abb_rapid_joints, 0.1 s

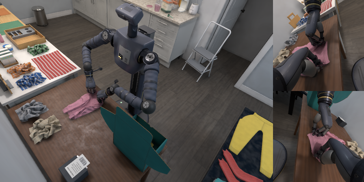R joints 16 52 -50 128 50 -53 -3, 348 -106 16, -2 7 -100, 48 88 5, 0, tips 12 51 121, 21 46 124, 4 63 124, -13 52 121, -27 53 110. L joints 59 40 -99 125 29 -47 44, 348 8 15, -2 -7 -100, -53 85 -5, 0, tips 15 -36 123, 21 -49 125, 5 -51 124, -12 -47 121, -28 -49 109. Torso joints 703. Base. Camera 877 757 1057, -56 -43 -71, -69 72 11
T_ROB_R: MoveAbsJ [16.5,52.4,-49.8,128.1,49.8,-52.8,-3.1], vmax, fine, tool0;
T_ROB_R: g_MoveTo 0.0;
T_ROB_R: Set_thumb [11.8,51.1,120.5];
T_ROB_R: Set_index [20.8,46.0,124.1];
T_ROB_R: Set_middle [4.1,62.7,123.8];
T_ROB_R: Set_ring [-12.9,51.5,121.2];
T_ROB_R: Set_little [-27.2,52.8,109.5];
T_ROB_L: MoveAbsJ [58.7,40.1,-99.4,125.2,28.9,-47.4,44.0], vmax, fine, tool0;
T_ROB_L: g_MoveTo 0.0;
T_ROB_L: Set_thumb [14.7,-35.6,122.9];
T_ROB_L: Set_index [21.2,-48.6,125.1];
T_ROB_L: Set_middle [4.7,-51.2,123.6];
T_ROB_L: Set_ring [-12.4,-46.7,121.0];
T_ROB_L: Set_little [-27.7,-48.8,109.3];
Set_torso [703.4];
Set_base [0.0,0.0,0.0];

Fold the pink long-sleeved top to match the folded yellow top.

T_ROB_R: MoveAbsJ [17.2,52.2,-49.2,129.4,49.2,-55.1,-0.8], vmax, fine, tool0;
T_ROB_R: Set_thumb [20.9,80.9,100.6];
T_ROB_R: Set_index [18.3,25.8,113.1];
T_ROB_R: Set_middle [4.8,53.5,120.8];
T_ROB_R: Set_ring [-12.9,51.9,121.3];
T_ROB_R: Set_little [-27.1,52.7,109.5];
T_ROB_L: MoveAbsJ [59.3,40.3,-98.6,126.7,29.4,-49.6,45.0], vmax, fine, tool0;
T_ROB_L: Set_thumb [20.7,-73.3,102.7];
T_ROB_L: Set_index [17.9,-24.0,111.9];
T_ROB_L: Set_middle [4.9,-42.6,119.2];
T_ROB_L: Set_ring [-12.6,-47.2,121.3];
T_ROB_L: Set_little [-27.6,-48.7,109.3];
